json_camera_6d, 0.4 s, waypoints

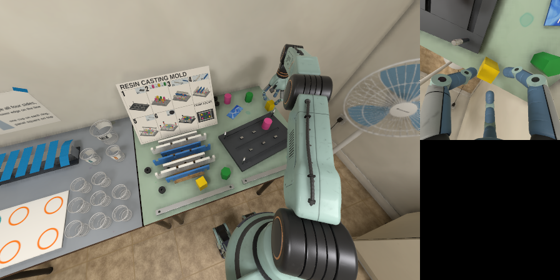R 351 -233 912, 0 55 84, -38 -77 51, 55, tips 0 -35 147, 31 18 147, -31 17 147. Base. Camera 1515, 0 -54 -84
{"arm": {"position": [0.351, -0.233, 0.912], "rotation": [-0.927, 0.312, -0.209, -0.376, -0.775, 0.509], "gripper": 0.055, "thumb": [0.000, -0.035, 0.147], "index": [0.031, 0.018, 0.147], "middle": [-0.031, 0.017, 0.147]}, "base": [0.000, 0.000, 0.000]}

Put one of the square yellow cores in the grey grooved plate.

{"arm": {"position": [0.352, -0.218, 0.935], "rotation": [-0.927, 0.307, -0.216, -0.376, -0.776, 0.506], "gripper": 0.055, "thumb": [0.000, -0.035, 0.147], "index": [0.031, 0.017, 0.147], "middle": [-0.031, 0.017, 0.147]}, "base": [0.000, 0.000, 0.000]}
